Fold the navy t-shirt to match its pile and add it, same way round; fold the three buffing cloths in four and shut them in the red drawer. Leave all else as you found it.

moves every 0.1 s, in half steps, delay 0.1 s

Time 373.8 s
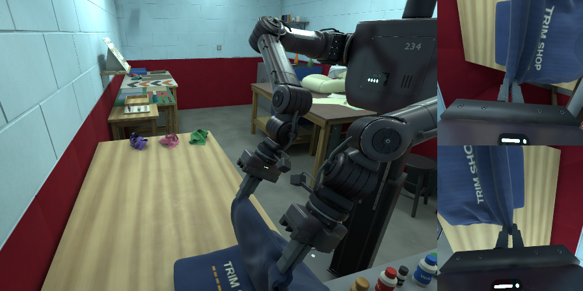C525 R513605388454588486416452476008e538502460 L529605333454588486585548524006e630511347

R501502502
L503498500
L503498500
hold
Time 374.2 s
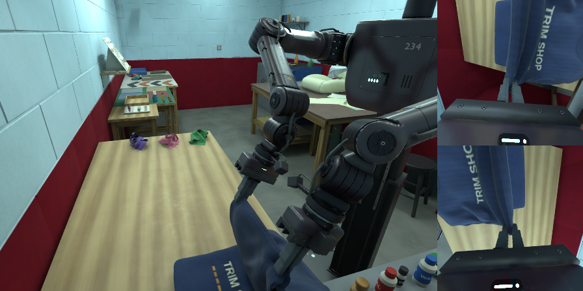C525 R513606388455588486415453476008e538503460 L528606333455588486585547524006e629512348

hold
hold
L506498501
R503498500
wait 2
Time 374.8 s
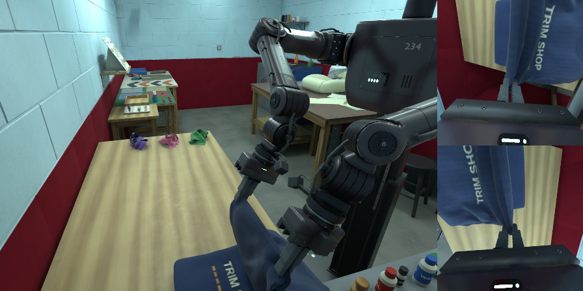C525 R513606387455588486415453476008e538503459 L528606332455588486585547524006e629512348

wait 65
L504498502
R504498502 L507498502 B501500500
R507498502 L508498501 B502499499
R511498501 L511498501 B503499499
